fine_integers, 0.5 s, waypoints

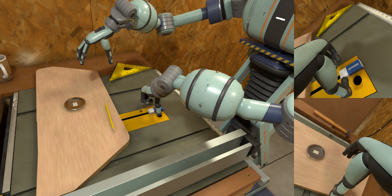R 689 -280 148, 8 -1 -100, 99 -14 8, 94, tips 14 -8 124, 21 101 126, 4 101 125, -12 102 122. L 536 -81 15, 1 0 -100, -2 100 0, 26, tips 16 -18 106, 16 -75 107, 6 -44 74, -10 -40 66. Camera 823 417 488, -38 -71 -59, -90 43 6
68891,-27951,14803,23259,20160,863,9362,1445,-760,12422,2113,10103,12557,424,10102,12537,-1240,10162,12189,53553,-8146,1520,-278,31331,21,2611,1628,-1836,10642,1622,-7536,10741,624,-4357,7385,-1007,-3983,6567

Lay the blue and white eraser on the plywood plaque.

68934,-27880,14711,23259,20159,861,9356,1453,-751,12426,2106,10066,12562,429,10122,12535,-1235,10182,12185,52032,-8089,-280,-44,31388,82,1648,1691,-2336,10644,1747,-6534,10742,626,-4358,7396,-1007,-3994,6554
